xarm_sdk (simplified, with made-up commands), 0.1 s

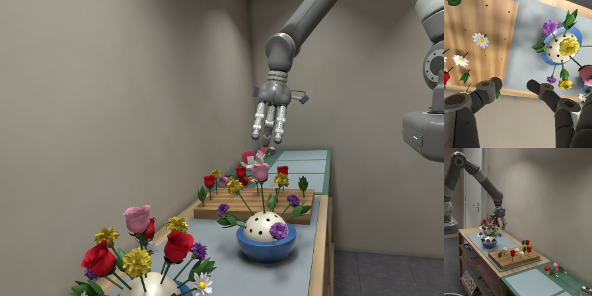R 527 -93 288, 22 12 -97, -19 98 8, 42, tips 0 -40 176, 30 125 157, 0 26 178, -30 125 157. Base. Camera 321 837 426, 35 -92 -16, -94 -34 -9
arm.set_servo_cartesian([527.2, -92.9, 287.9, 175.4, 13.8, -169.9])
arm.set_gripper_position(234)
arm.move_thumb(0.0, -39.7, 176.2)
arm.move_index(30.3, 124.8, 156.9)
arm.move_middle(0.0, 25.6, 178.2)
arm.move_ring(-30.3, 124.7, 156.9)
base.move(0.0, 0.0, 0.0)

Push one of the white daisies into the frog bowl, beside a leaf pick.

arm.set_servo_cartesian([521.7, -105.3, 272.0, 174.8, 16.4, -170.0])
arm.set_gripper_position(159)
arm.move_thumb(0.0, -26.7, 176.2)
arm.move_index(30.3, 124.7, 156.4)
arm.move_middle(0.0, 23.5, 178.2)
arm.move_ring(-30.3, 125.0, 156.6)
